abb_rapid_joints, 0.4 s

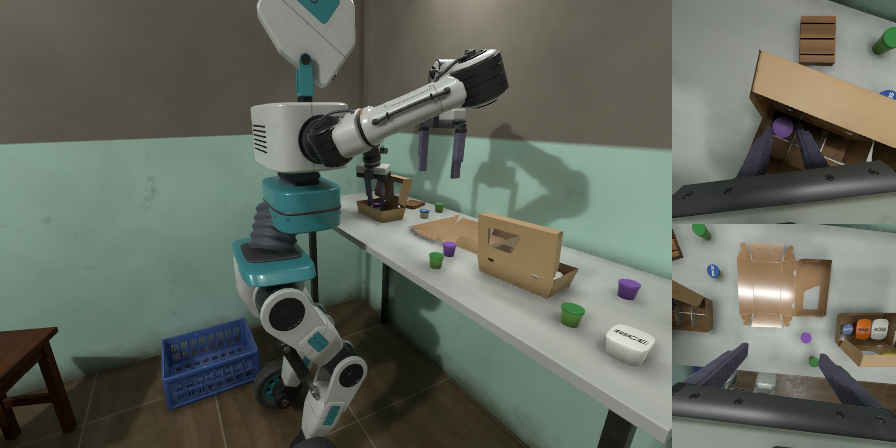R joints 120 45 -97 109 -65 97 -116, 398 -188 233, 0 0 -100, 0 -100 0, 128. L joints 84 46 -91 121 69 -92 108, 432 204 43, 22 14 -97, 54 -84 0, 41. Torso joints 308. Base. Camera -257 -946 390, 38 87 -31, 91 -41 -1
T_ROB_R: MoveAbsJ [120.3,45.2,-97.0,109.0,-65.1,96.9,-116.0], vmax, fine, tool0;
T_ROB_R: g_MoveTo 128.0;
T_ROB_L: MoveAbsJ [84.2,46.2,-91.2,120.8,69.5,-92.2,107.7], vmax, fine, tool0;
T_ROB_L: g_MoveTo 40.7;
Set_torso [307.6];
Set_base [0.0,0.0,0.0];

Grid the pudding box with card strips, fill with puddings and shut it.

T_ROB_R: MoveAbsJ [120.2,45.2,-97.0,109.0,-65.2,96.9,-115.9], vmax, fine, tool0;
T_ROB_L: MoveAbsJ [91.1,46.0,-87.3,124.3,78.2,-97.3,107.8], vmax, fine, tool0;
